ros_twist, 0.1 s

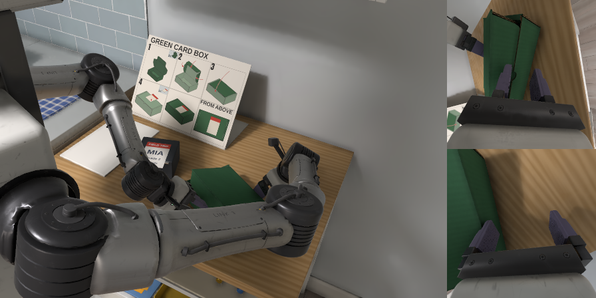R 669 -123 62, 8 43 -90, 98 -19 0, 94. L 422 -67 93, 59 -46 -66, -69 13 -71, 36. Base. Camera -54 -564 838, 59 52 -62, 70 -71 7

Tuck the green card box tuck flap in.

right_twist: {linear: {x: 0.007, y: 0.001, z: 0.035}, angular: {x: 0.00, y: 0.00, z: 0.00}}
right_gripper: {position: 0.094}
left_twist: {linear: {x: 0.000, y: 0.030, z: 0.000}, angular: {x: 0.04, y: -0.09, z: 0.17}}
left_gripper: {position: 0.036}
cmd_vel: {linear: {x: 0.000, y: 0.000}, angular: {z: 0.00}}
